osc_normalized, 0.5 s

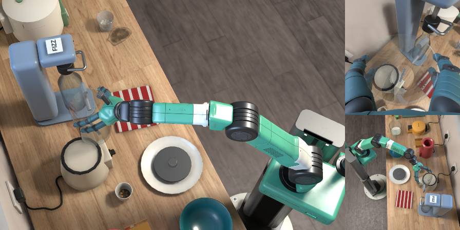R 278 -720 337, 1 -77 -64, -100 0 0, 126, tips 19 -78 144, 18 74 145, -18 69 147, -18 -73 146. Camera 873 -166 1870, -41 -18 -89, -46 89 3

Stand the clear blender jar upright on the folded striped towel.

[-0.683, 0.125, -0.192, -0.004, 0.002, -0.207, -0.91, 0.000, 0.000, 0.000, 0.000, 0.000, 0.000, 0.000, -0.006, 0.000, 0.000, 0.000, 0.000]
